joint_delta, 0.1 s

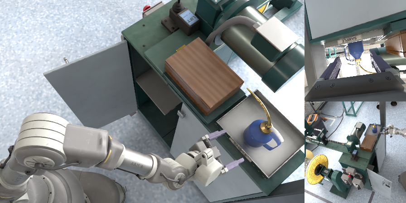R joints 57 33 -27 104 -47 -38 46, 246 -647 501, 51 -79 -36, 84 54 0, 88. Torso joints 22. Camera 31 -438 1316, 38 5 -92, 12 -99 0

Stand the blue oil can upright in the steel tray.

R497478494525488496501500
